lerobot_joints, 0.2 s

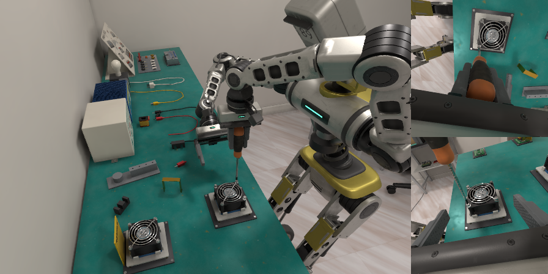R joints 87 68 -103 121 -33 29 -75, 382 -81 125, 11 92 -38, 99 -12 0, 110. L joints 149 3 -126 98 -29 67 137, 357 -13 226, 0 0 -100, 97 -24 0, 29. Torso joints 367. Base. Camera 649 517 694, -28 -76 -59, -93 37 -3
{"right_j1.pos": 87.0, "right_j2.pos": 67.7, "right_j3.pos": -102.6, "right_j4.pos": 121.4, "right_j5.pos": -32.7, "right_j6.pos": 28.5, "right_j7.pos": -74.7, "right_grip.pos": 100, "left_j1.pos": 148.6, "left_j2.pos": 2.7, "left_j3.pos": -126.2, "left_j4.pos": 97.5, "left_j5.pos": -28.8, "left_j6.pos": 67.4, "left_j7.pos": 136.9, "left_grip.pos": 26, "t1.pos": 367.2, "forward.pos": 0.0, "left.pos": 0.0, "turn_left.pos": 0.0}

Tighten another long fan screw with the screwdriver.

{"right_j1.pos": 87.0, "right_j2.pos": 67.6, "right_j3.pos": -102.6, "right_j4.pos": 121.3, "right_j5.pos": -32.7, "right_j6.pos": 28.6, "right_j7.pos": -74.7, "right_grip.pos": 100, "left_j1.pos": 147.0, "left_j2.pos": 3.4, "left_j3.pos": -125.2, "left_j4.pos": 98.4, "left_j5.pos": -31.0, "left_j6.pos": 67.0, "left_j7.pos": 131.9, "left_grip.pos": 0, "t1.pos": 367.2, "forward.pos": 0.0, "left.pos": 0.0, "turn_left.pos": 0.0}
